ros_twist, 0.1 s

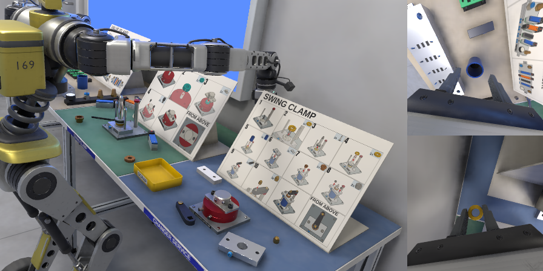R 606 -389 135, 6 -16 -99, -95 -32 0, 32. L 450 559 104, 0 0 -100, 78 -62 0, 64. Base. Camera -436 -1015 567, 70 60 -40, 69 -72 12

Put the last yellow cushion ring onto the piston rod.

right_twist: {linear: {x: -0.032, y: 0.061, z: 0.210}, angular: {x: 0.29, y: 0.08, z: 0.10}}
right_gripper: {position: 0.000}
left_twist: {linear: {x: 0.000, y: 0.000, z: 0.000}, angular: {x: 0.00, y: 0.00, z: 0.00}}
left_gripper: {position: 0.064}
cmd_vel: {linear: {x: 0.000, y: 0.000}, angular: {z: 0.00}}
